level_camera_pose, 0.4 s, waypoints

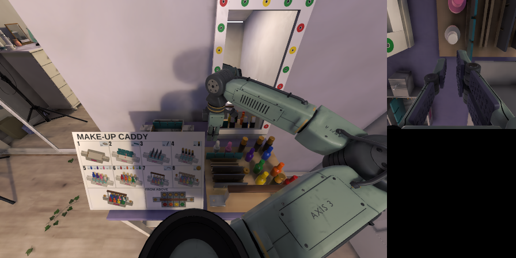R 82 422 394, 0 100 1, 0 1 -100, 15. Base. Camera 555, 0 70 72, 100 0 0
R520606349500600501500501400015 B500500500

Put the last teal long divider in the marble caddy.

R535614339500600500500500400015
